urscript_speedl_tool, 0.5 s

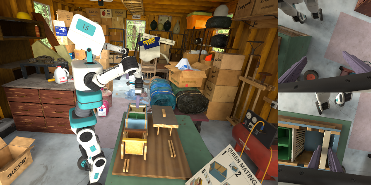R 16 555 1080, 0 100 0, 4 0 100, 25. L -129 423 1495, 0 100 0, -44 0 90, 128. Base. Camera 689, 2 37 93, 100 -5 0

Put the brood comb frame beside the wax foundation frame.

speedl(in_tool([-0.002, -0.004, -0.078, 0.00, 0.00, 0.00]), a=5) # right
rq_move(205) # right
speedl(in_tool([0.000, 0.000, 0.000, 0.00, 0.00, 0.00]), a=5) # left
rq_move(0) # left
set_base([0.000, 0.000, 0.000])
